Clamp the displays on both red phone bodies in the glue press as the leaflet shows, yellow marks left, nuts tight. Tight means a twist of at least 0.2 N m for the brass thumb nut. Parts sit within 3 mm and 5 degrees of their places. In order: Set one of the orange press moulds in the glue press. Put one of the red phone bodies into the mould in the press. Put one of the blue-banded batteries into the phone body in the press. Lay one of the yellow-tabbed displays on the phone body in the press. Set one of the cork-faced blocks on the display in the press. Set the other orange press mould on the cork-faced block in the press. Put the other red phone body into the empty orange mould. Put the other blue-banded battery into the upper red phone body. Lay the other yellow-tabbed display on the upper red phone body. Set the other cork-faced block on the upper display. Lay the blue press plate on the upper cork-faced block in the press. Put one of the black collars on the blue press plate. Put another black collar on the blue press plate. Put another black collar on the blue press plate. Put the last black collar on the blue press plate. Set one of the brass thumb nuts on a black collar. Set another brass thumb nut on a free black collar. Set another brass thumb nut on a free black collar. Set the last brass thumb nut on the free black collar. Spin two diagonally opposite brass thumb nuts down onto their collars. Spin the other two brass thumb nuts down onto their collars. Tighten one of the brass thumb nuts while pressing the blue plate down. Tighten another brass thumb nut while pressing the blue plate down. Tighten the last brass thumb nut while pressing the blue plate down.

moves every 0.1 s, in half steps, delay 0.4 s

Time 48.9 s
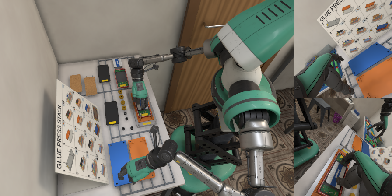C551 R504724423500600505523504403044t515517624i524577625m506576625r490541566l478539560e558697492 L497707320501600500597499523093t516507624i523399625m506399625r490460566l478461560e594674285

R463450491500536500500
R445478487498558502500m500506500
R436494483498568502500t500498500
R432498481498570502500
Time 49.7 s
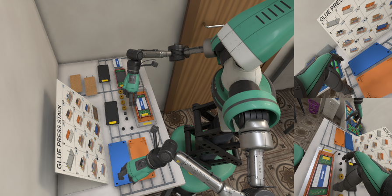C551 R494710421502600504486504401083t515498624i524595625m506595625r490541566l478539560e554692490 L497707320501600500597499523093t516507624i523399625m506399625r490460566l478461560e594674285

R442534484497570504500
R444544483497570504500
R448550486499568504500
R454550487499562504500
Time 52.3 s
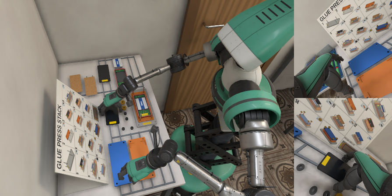C551 R463734412500600499402500482083t515498625i524595625m506595625r490541566l478539560e552696471 L497707320501600500597499523093t516507624i523399625m506399625r490460566l478461560e594674285

Rt500504500m500495500
Rt500499500i499500500
Rt500504500i500498500m500498500
Rt501510500i500495500m500498500r500500497l501500498
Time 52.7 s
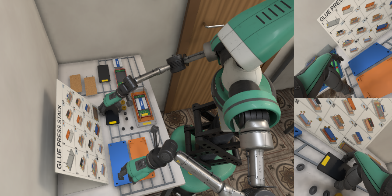C551 R463734413500600499402500482070t515505624i524589625m506590625r490541566l478539560e552696471 L497707320501600500597499523093t516507624i523399625m506399625r490460566l478461560e594674285

Rt501514500i500493500m500496500
Rr500500497l501501497
Rt501514500i499491500m500493500r500500497l501500497
Rr500500497
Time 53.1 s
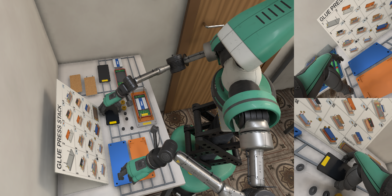C551 R463734413500600499402500482068t515505624i524587625m506588625r490541566l478539560e552696471 L497707320501600500597499523093t516507624i523399625m506399625r490460566l478461560e594674285

Rr500500497l500500498
hold
R502498500r500500497l500500498
R502484500
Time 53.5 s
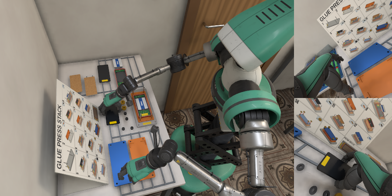C551 R463734413500600499402500482066t515507625i524587625m507588625r490540562l479539556e552696471 L497707320501600500597499523093t516507624i523399625m506399625r490460566l478461560e594674285

R504464501r500501497l500501498
R514440503500500500500
R531428508
R550424514500498500500t500514499m500495499r499501499l500501499
R569430520500496500500
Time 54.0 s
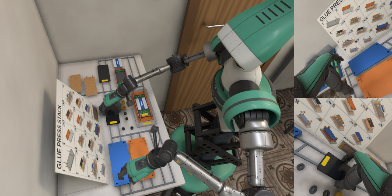C551 R464733413501600499402500483065t515506625i524587625m507587625r490540559l479539553e552696472 L497707320501600500597499523093t516507624i523399625m506399625r490460566l478461560e594674285

R585444523500496498500
R595462527500496498500r500502499l500501499e526516554
R600480528500496498500e533520558
R602496528500496498500
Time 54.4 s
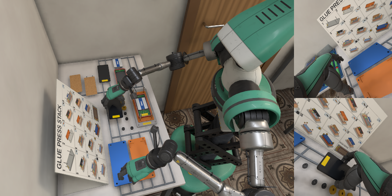C551 R468721414500600499402500483065t515506625i524586625m507587625r490541557l479540552e552695476 L497707320501600500597499523093t516507624i523399625m506399625r490460566l478461560e594674285

R593510526500496498500
R575522521
R545542511500498498500
R518556503
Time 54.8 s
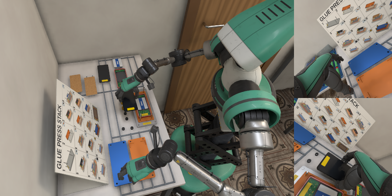C551 R489710419500600499402499479065t515506624i524587625m507587625r490543556l478542551e558699487 L497707320501600500597499523093t516507624i523399625m506399625r490460566l478461560e594674285

R504554501
R500542500
R502524500
R502508500
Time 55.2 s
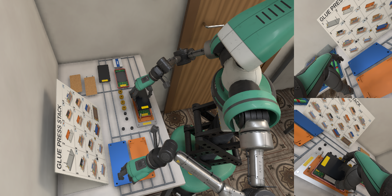C551 R503713423500600499403499478065t515506624i524587625m507587625r490543556l478542551e567704496 L497707320501600500597499523093t516507624i523399625m506399625r490460566l478461560e594674285

Rt502514500
hold
R500500500
R498506498500502498500
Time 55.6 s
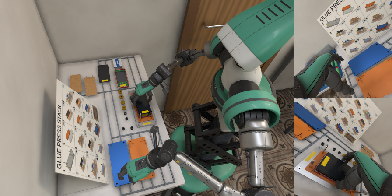C551 R505724423500600499403500477065t515506624i524587625m507587625r490543556l478542551e570707497 L497707320501600500597499523093t516507624i523399625m506399625r490460566l478461560e594674285

R498514498501504494500
R498516498
R498512500
R500506500
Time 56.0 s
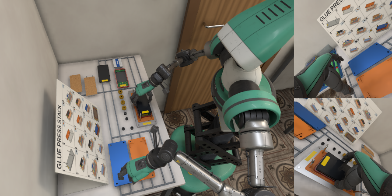C551 R505724424500600499403500477065t516506625i524587625m507587625r490543556l478542551e571707497 L497707320501600500597499523093t516507624i523399625m506399625r490460566l478461560e594674285

hold
hold
hold
Rt500507500i500496500m500497500
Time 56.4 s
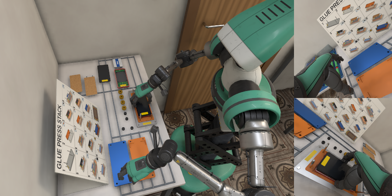C551 R504727423503600500402503479065t516506625i524587625m507587625r490543556l478542551e571708496 L497707320501600500597499523093t516507624i523399625m506399625r490460566l478461560e594674285

Rt500501500i500499500m500499500
Rt500499500i500501500m500501500
Rt500499500i500502500m500502500
Rt500498500i500503500m500503500
Rt500498500i500503500m500503500
Rt500496500i500504500m500504500r500498504l500498503
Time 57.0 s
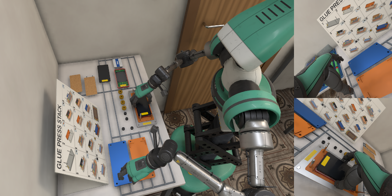C551 R504728423503600500402503479067t515506625i524587625m507587625r490543556l478542551e571708496 L497707320501600500597499523093t516507624i523399625m506399625r490460566l478461560e594674285

Rt500497500r500499503l500499503
Rr500498507l501498506
Rr500500504l501500504
Rr500500504l500500503
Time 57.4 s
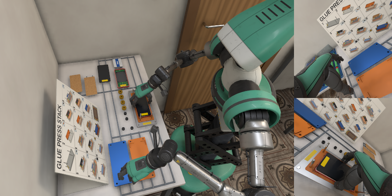C551 R504728423503600500402503479072t515503625i524590625m507590625r490543556l478542551e571708496 L497707320501600500597499523093t516507624i523399625m506399625r490460566l478461560e594674285

Rr500500502l500500502
Rr500500502
hold
Rr500499501l501500501
